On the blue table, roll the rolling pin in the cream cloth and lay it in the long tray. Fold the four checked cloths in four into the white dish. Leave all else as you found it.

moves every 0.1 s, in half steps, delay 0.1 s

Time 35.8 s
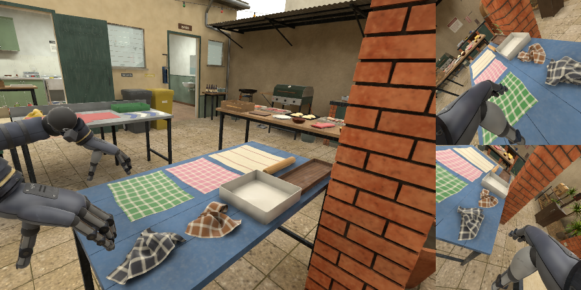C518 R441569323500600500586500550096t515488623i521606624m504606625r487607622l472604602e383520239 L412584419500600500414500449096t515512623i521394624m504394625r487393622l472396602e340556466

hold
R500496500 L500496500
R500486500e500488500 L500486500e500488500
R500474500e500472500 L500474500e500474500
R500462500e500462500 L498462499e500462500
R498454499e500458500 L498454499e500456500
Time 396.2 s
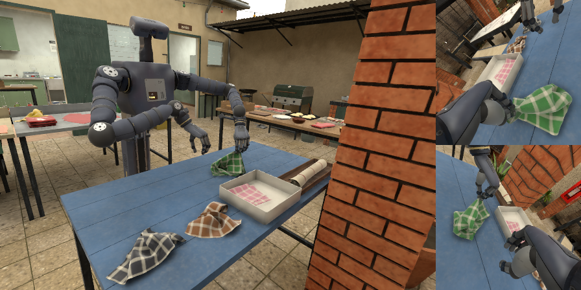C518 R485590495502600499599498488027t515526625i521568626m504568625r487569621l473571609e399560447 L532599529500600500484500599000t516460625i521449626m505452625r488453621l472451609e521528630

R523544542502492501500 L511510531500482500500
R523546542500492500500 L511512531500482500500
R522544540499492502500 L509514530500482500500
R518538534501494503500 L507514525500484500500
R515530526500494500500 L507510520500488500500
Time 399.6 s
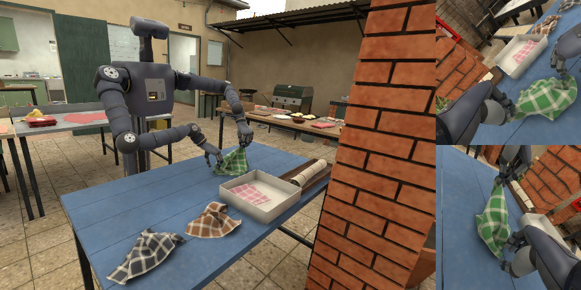C518 R500616516505600500600495494023t515528624i521566626m504566625r487567621l473569609e411572465 L540597545499600500453500588000t517460625i521449626m505453625r488453621l472451609e515525642

R504506506501510498500
R507508509499512497500
R509514510499516497500
R508518508501520498500
R505520504501516498500
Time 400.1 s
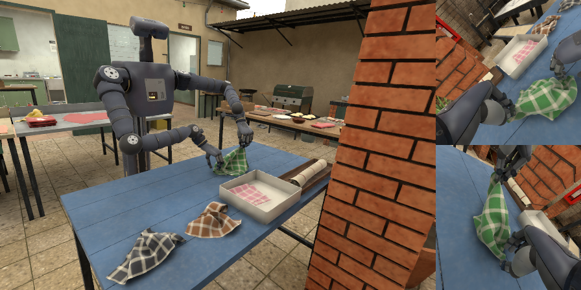C518 R502619518507600499598493480023t515528624i521566626m504566625r487567621l473569609e412576471 L540597545499600500453500588000t517460625i521449626m505453625r488453621l472451609e515525642

R501522503498510499500
R500520500
R500514500500502500500
R500510500
R500508500500502500500
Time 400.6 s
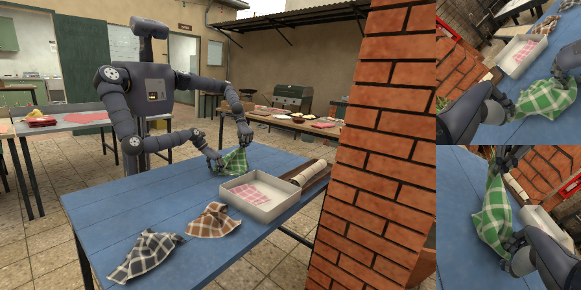C518 R502624518507600498597493475023t515528624i521566626m504566625r487567621l473569609e412578474 L540597545499600500453500588000t517460625i521449626m505453625r488453621l472451609e515525642

hold
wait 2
R500502500
R500506500
R500510500
R500510500
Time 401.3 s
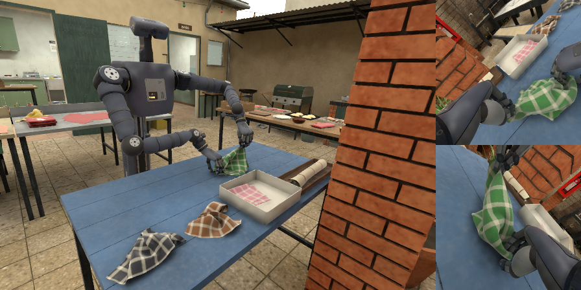C518 R502625518507600498596493474023t515528624i521566626m504566625r487567621l473569609e412578474 L540597545499600500453500588000t517460625i521449626m505453625r488453621l472451609e515525642

R500510500
hold
Rt501500500
R499508497
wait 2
R499506497t502500500
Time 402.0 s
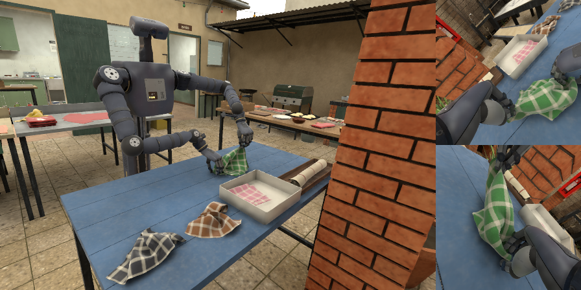C518 R502625518507600498596493475023t515528624i521566626m504566625r487567621l473569609e412578474 L539597545499600500453500588000t517460625i521449626m505453625r488453621l472451609e515525642

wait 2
R500506500t501503501i500495500m500496500r500497500l500496500
Rm500495500r500496500l500495500
Rt500505500i500494500m500495500r500496500l500495500
Rt501506500i500494500m500495500r500496500l500495500
Rt501507500i500494500m500495500r500496500l500496500
Rt501507500i500494500m500495500r500496500l500495500
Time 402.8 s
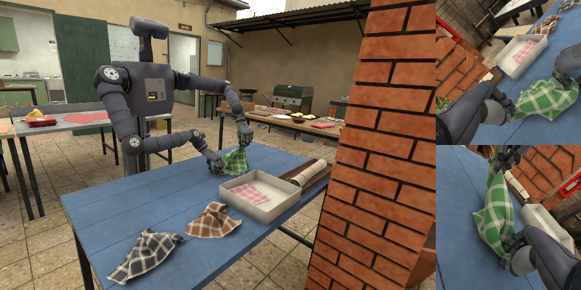C518 R502625519507600498596493475011t514532625i521558626m504558626r487560621l472561609e412578474 L539597545499600500453500588000t517460625i521449626m505453625r488453621l472451609e515525642

Rt501508499i500493499m500494499r500496500l500495500
Rt500508499i500493499m500494500r500496500l500495500
Rt500508499i500494499m500495500r500495500l500495500
Rt500508499i500494499m500495500r500495500l500495500
Rt501509499m500495499r500495500l500495500
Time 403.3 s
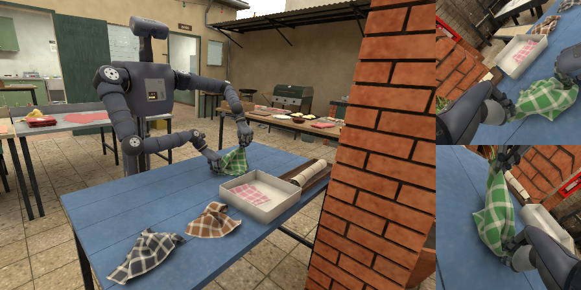C518 R502625519507600498596493475000t514536626i522552626m504551626r487553621l472553609e412578474 L539597545499600500453500588000t517460625i521449626m505453625r488453621l472451609e515525642

R500506496t502520493i499490496m501495497r500493500l501496500
Rt504535484i497482492m501491495r500495500
Rt506546474i496476488m501488493
Ri496477488
R499506497
